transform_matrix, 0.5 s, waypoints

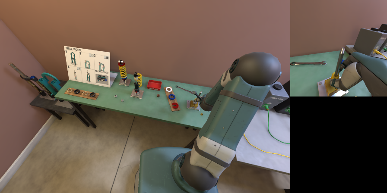R 535 -193 84, 42 25 -87, 52 -85 0, 12, tips 16 26 124, 16 60 125, 7 45 62. Base. Camera 14 176 798, 60 3 -80, 4 -100 0
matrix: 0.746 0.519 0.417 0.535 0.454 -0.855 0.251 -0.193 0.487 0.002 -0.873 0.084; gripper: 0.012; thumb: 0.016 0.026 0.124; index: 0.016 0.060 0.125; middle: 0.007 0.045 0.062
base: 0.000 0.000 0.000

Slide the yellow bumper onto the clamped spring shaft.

matrix: 0.746 0.518 0.419 0.535 0.454 -0.855 0.250 -0.193 0.488 0.004 -0.873 0.072; gripper: 0.000; thumb: 0.015 0.035 0.122; index: 0.017 0.052 0.123
